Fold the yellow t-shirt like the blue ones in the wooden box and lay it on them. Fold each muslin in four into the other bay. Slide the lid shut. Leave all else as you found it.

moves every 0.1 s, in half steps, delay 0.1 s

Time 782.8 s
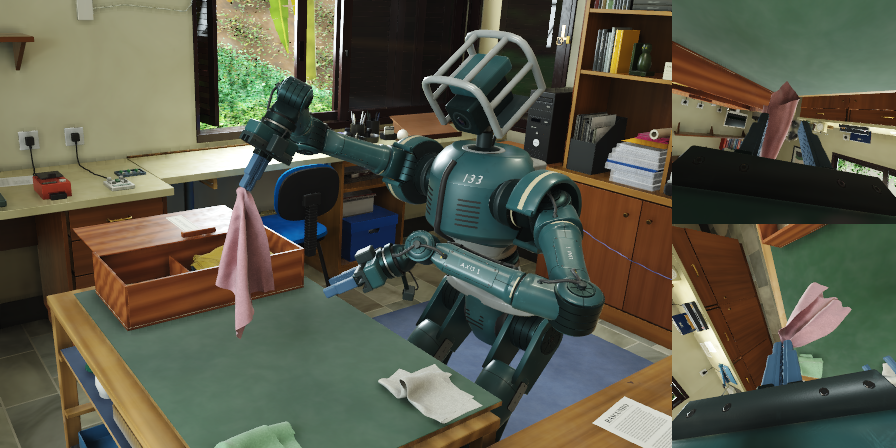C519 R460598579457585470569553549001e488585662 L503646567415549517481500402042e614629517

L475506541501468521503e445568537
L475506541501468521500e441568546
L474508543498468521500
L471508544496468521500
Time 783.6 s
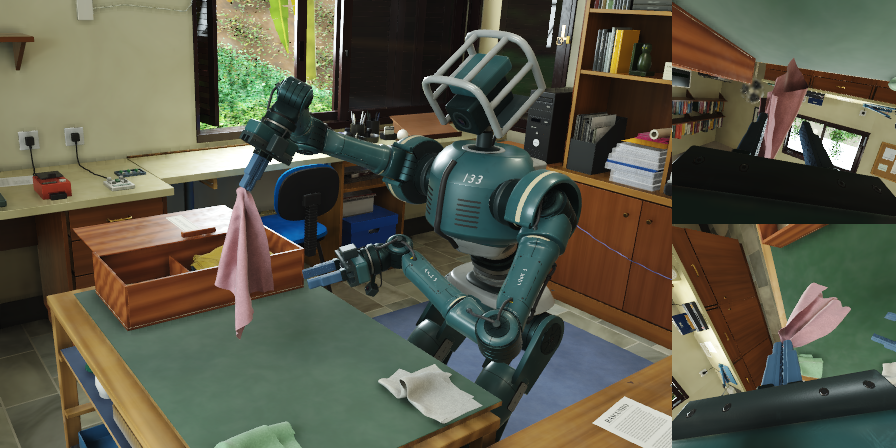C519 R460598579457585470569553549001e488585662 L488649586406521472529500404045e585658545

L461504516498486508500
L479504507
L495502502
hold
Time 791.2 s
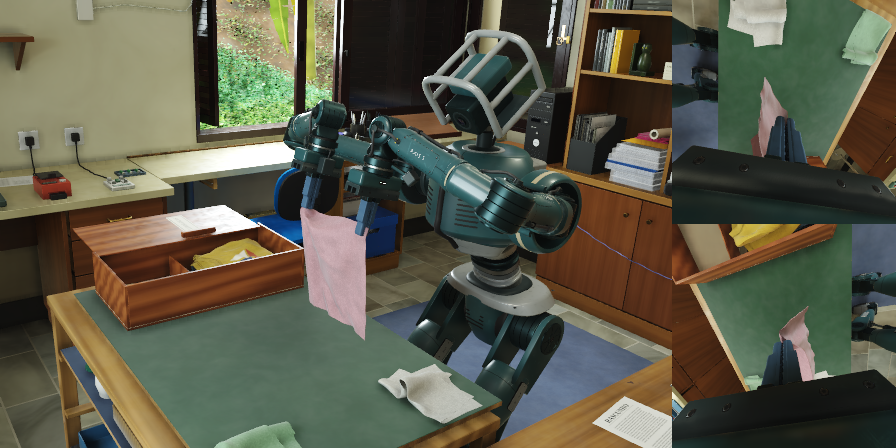C519 R490619618479597485579526556001e483591695 L520619576479597486421474444002e581587530

hold
hold
hold
hold
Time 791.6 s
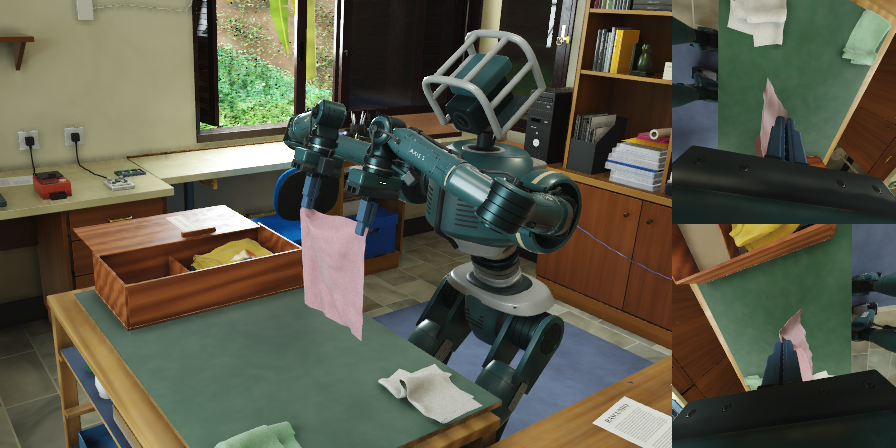C519 R490619618479597485579526556001e483591695 L520619576479597486421474444002e581587530

hold
hold
hold
hold
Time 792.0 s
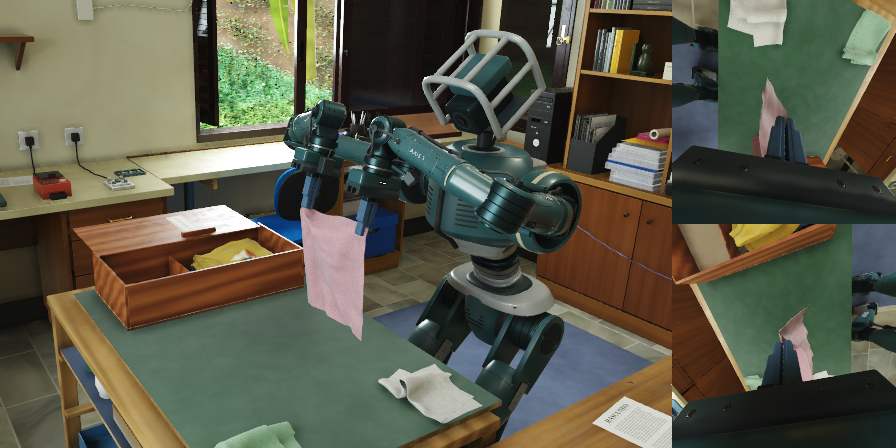C519 R490619618479597485579526556001e483591695 L520619576479597486421474444002e581587530

hold
hold
hold
hold
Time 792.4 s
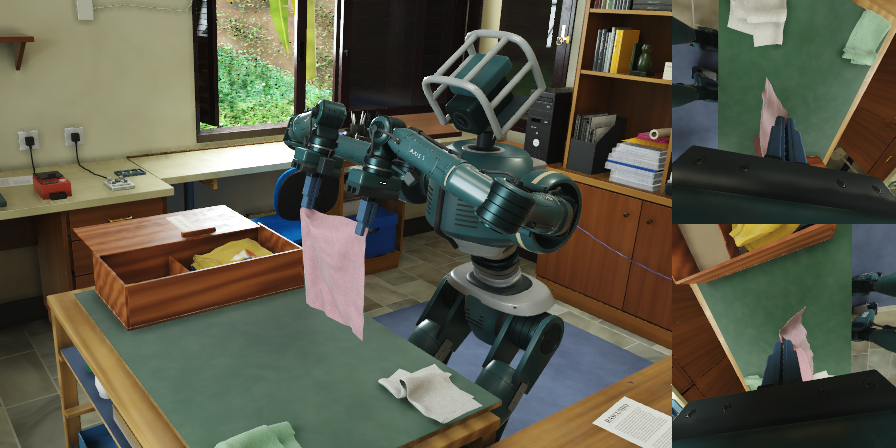C519 R490619618479597485579526556001e483591695 L520619576479597486421474444002e581587530

hold
hold
R497510501 L500510500e504500497
R497522501 L501522498e505496498
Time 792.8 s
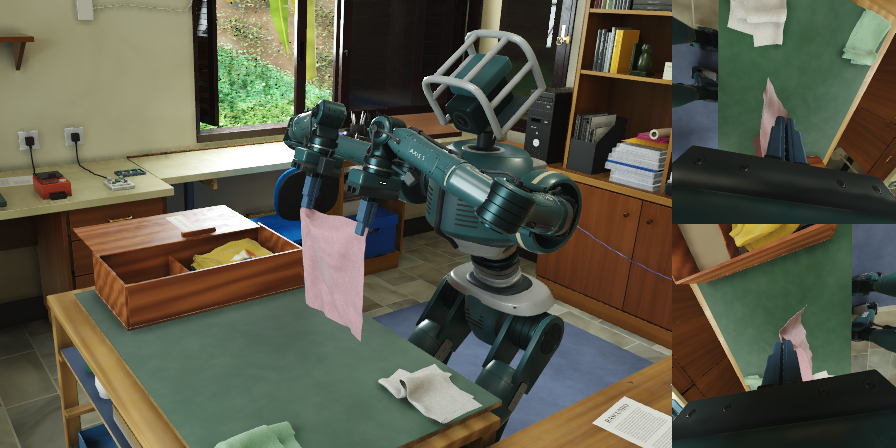C519 R490619618479597485579526556001e483591695 L520619576479597486421474444002e581587530

R495534502 L500532496e513496493
R493540501501500498500 L498540495501500498500e508504493
R491542495 L495542493
R487544491502500496500 L489544490502502496500
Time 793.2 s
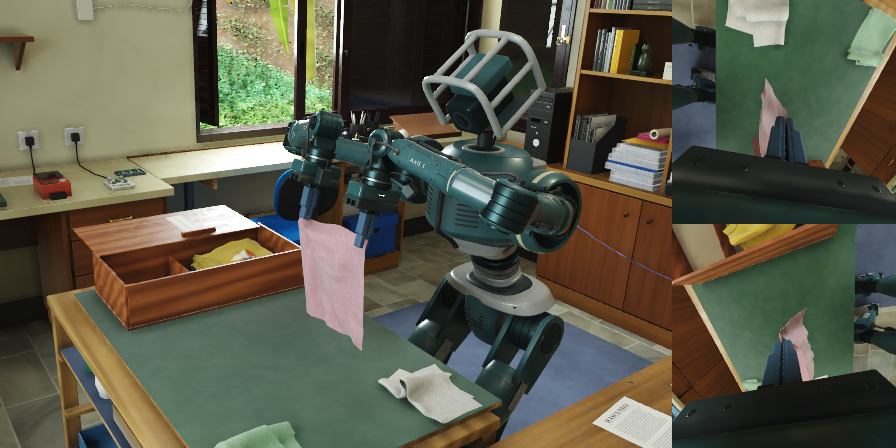C519 R489627618480597485579525556001e482594696 L520627575480597486421475444002e582587529

R476540486502500496500 L479542483502502496500
R468538479504500497500 L471538478502500496500
R465536476504500497500 L465534476502500496500
R464534473 L463534475
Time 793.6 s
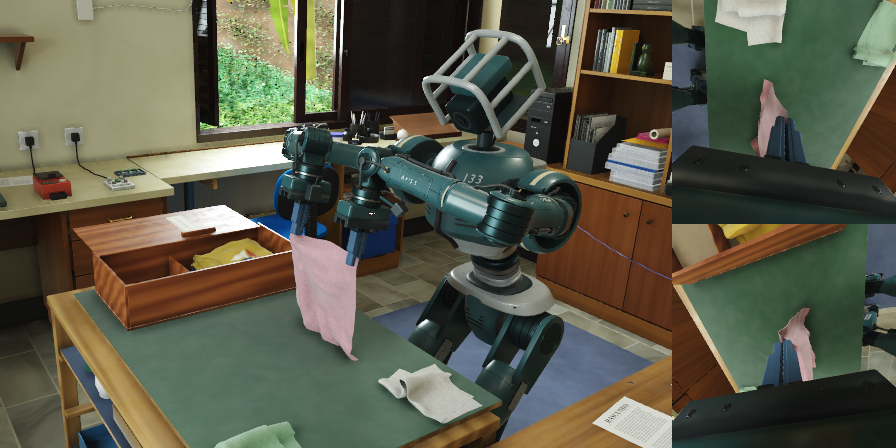C519 R484636615482598488580522556001e481598694 L515635571482598487420478444002e581592529

R463532475 L463534475
R465534476 L465534476
R465534476 L466534474
R465532476 L466534474
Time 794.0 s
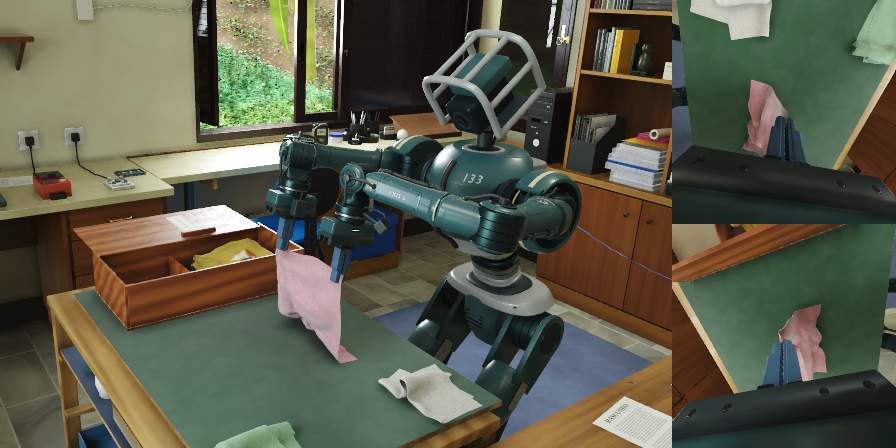C519 R475644609483598488580521556001e480603689 L506644565483598488420479444002e577598530

R465534476 L465534476
R467534477 L467534477
R467536477e500508482 L467536477
R467536477499500502500 L467536477
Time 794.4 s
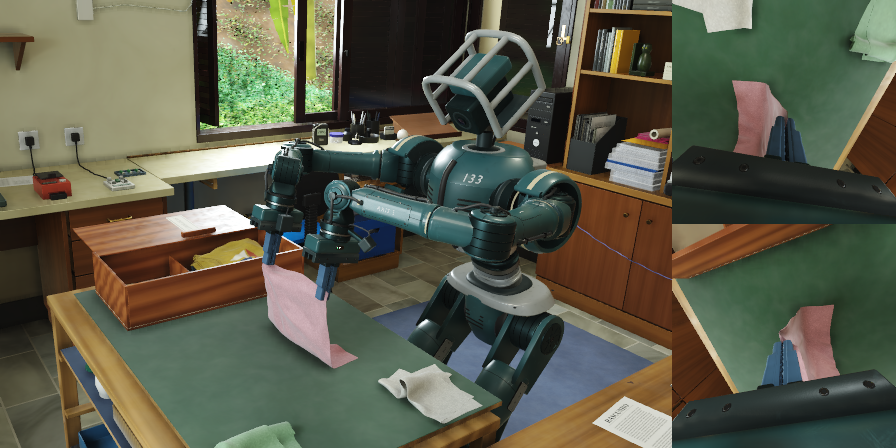C519 R469650604483598488580521556001e480606686 L500650561483598488420479444002e575601531

R469534478498500504500 L469536478498500504500
R468536479498500504500 L469536478497500505500
R470534480497500505500 L472536479497500505500
R475532483496500504500 L475532483
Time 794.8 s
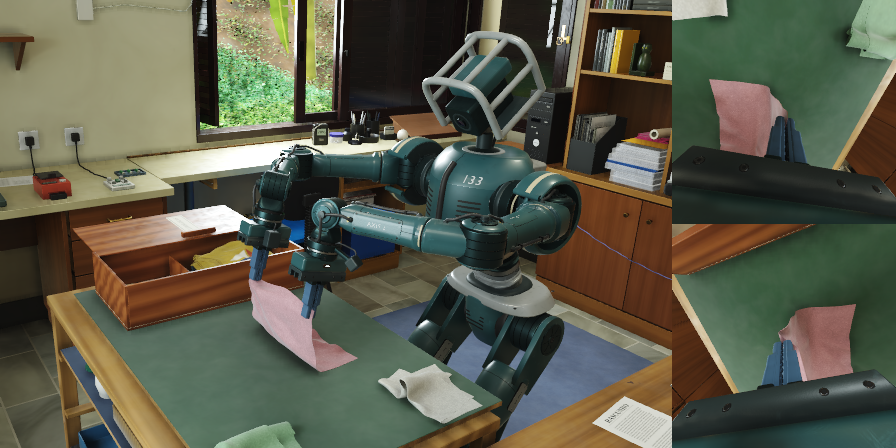C519 R461659599481597486579524556001e480609681 L492659555481597487421476444002e572607533

R482524487 L481524488496500503500
R487518491498500504500 L487516491496500503500
R492508494 L492508494
hold
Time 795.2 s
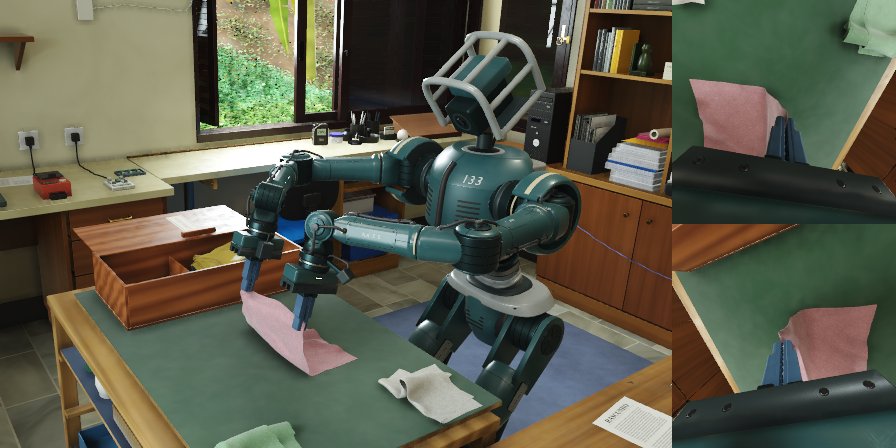C519 R458663596478596485579526556001e480611679 L489663553479597485421474444002e571609534

R500500500
hold
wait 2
R506500505499500502500 L507500504498500504500
R512502511496500504500 L513502509496500507500
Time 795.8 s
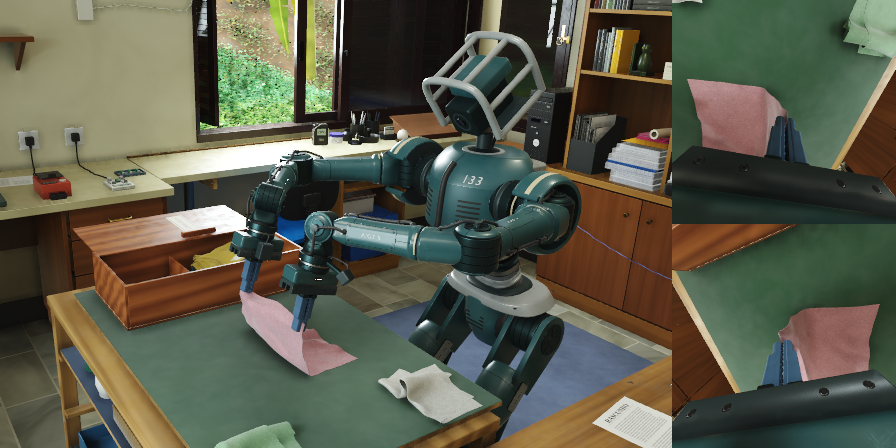C519 R458663596478596485579526555001e480611679 L489663553479597485421474444002e571609534

R521506515493500510500 L521506513493500510500
R526510520492500512500 L525510517492500512500
R529514523492500512500 L530512520491500513500
R530516524491500513500 L531514522491502513500
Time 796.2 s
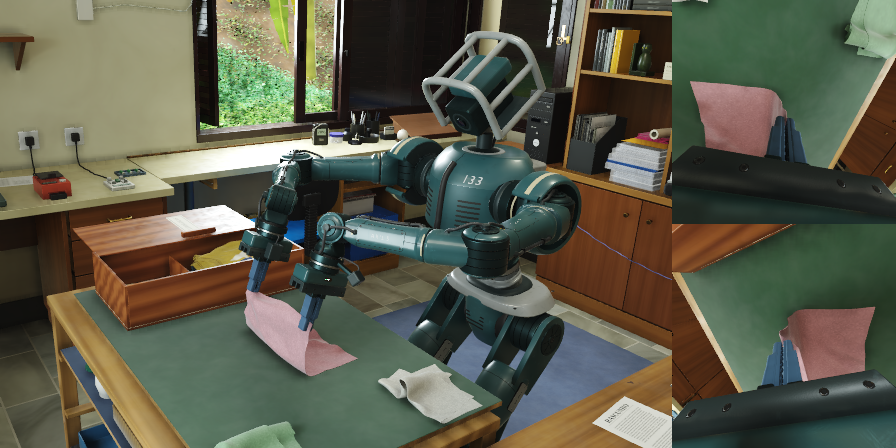C519 R462664599472594480577534554001e480612685 L493664556472594481423466445002e575610531

R531520522491498513500 L531520522491500513500
R530522520490498511500 L530524520489500512500
R529528522492500512500 L529526522490500511500
R529530522492500512500 L528528521493500510500e510508494
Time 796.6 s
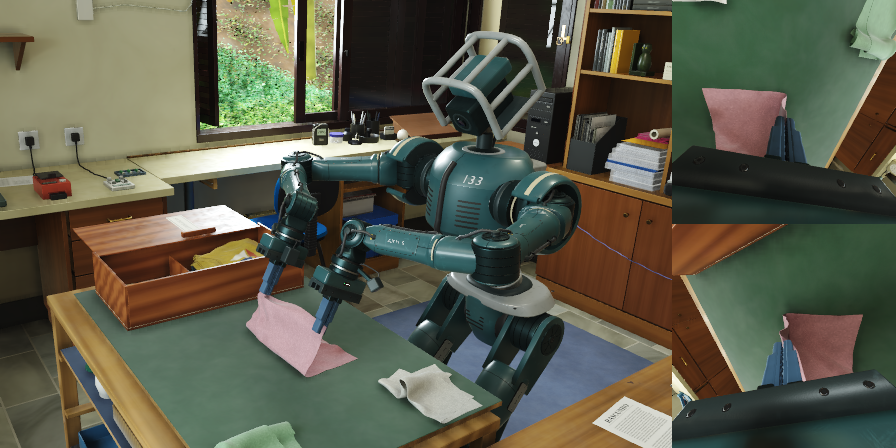C519 R469669605463589473572546551001e480616695 L500669561462588473428453449002e579613527

R529532519493500510500 L529532519493500510500
R527532518494500508500 L527534518493500510500
R525534517495500506500 L526536520494500508500
R523534516495500506500 L524532519495500506500
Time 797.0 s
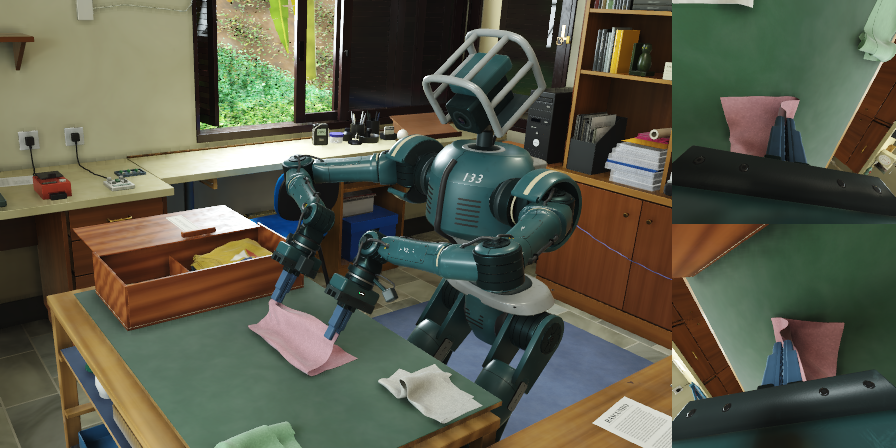C519 R475676609456584469569554549001e482620699 L506676565455584469432446451002e580616527

R521532515497500505500 L521532515496500504500
R519530512497500505500 L518530513497500505500
R513526509 L515526510
R508518506 L510518507499500502500
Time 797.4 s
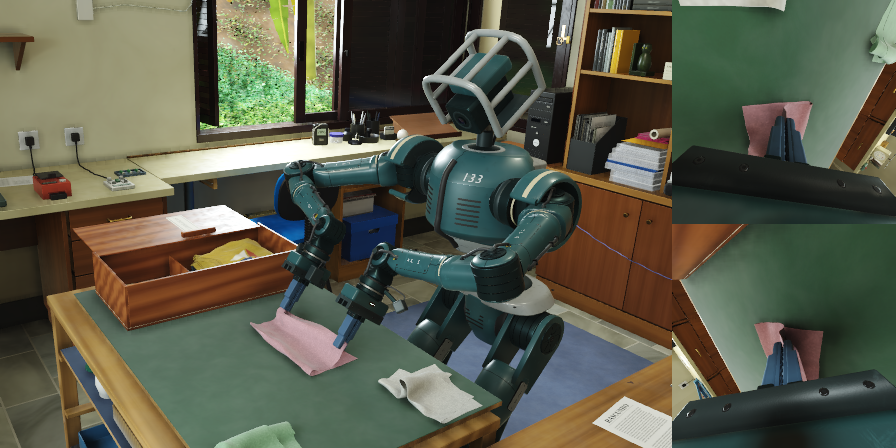C519 R479683612453581466567558547001e483624701 L511683568452581467434442453002e581621527

R503508504 L505510503
R502504501
hold
R500500500499500502500
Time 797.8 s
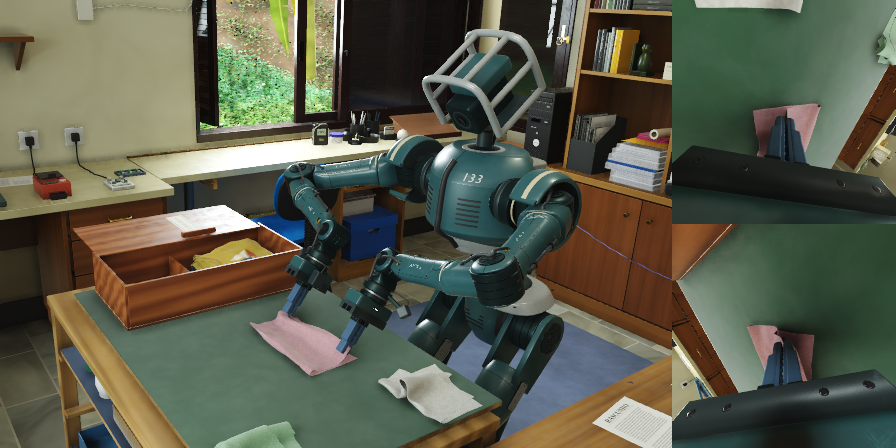C519 R480684613453581466567558547001e483625701 L512685569452581467434441453002e581622528

hold
hold
L504498502
R501500503 L507498504
